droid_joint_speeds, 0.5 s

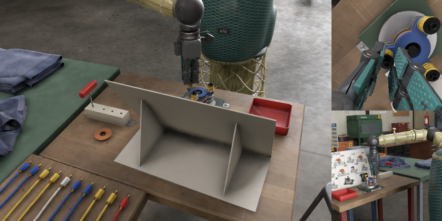R joints 115 27 77 98 112 86 -53, 722 8 118, 0 0 -100, 86 52 0, 17. Torso joints 427. Camera 1534 289 658, -71 -34 -62, -38 92 -7

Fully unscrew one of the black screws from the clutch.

[-0.16, 0.03, 0.21, 0.01, -0.13, 0.14, -1.93, 1.00, -0.002]
